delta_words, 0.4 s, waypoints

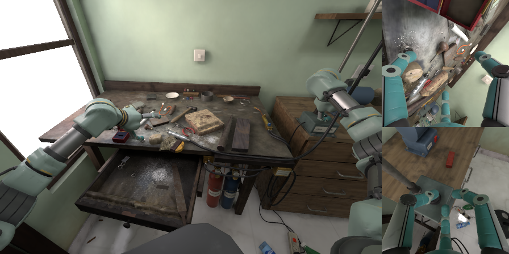R 625 348 580, 70 68 23, -6 37 -93, 31, tips 0 -24 146, 21 12 146, -20 12 146. L -205 380 562, 24 62 75, -73 -40 56, 125, tips 0 70 147, 61 -35 147, -61 -35 147. Base. Head -22 36. Camera 461, 0 59 81, 100 0 0

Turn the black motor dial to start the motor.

R right 35 down 17 away 21 tipaway 0 open 1t500500500i500500500m500500500 L right 1 down 14 near 2 cw 4 open 1t500500500i500500500m500500500 B500500500
